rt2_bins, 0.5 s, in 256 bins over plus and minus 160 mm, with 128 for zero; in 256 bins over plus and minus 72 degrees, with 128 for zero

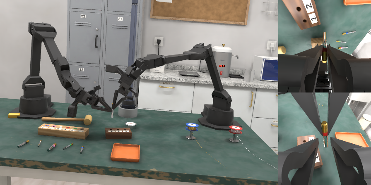R 352 -81 121, 20 85 -48, 97 -10 22, 20. L 351 -62 140, 16 -49 -85, 97 -8 23, 7. Camera 1517 -17 454, -98 4 -21, 3 100 7

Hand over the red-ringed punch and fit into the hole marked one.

0 106 76 150 127 130 127 179 115 125 117 127 139 141 255
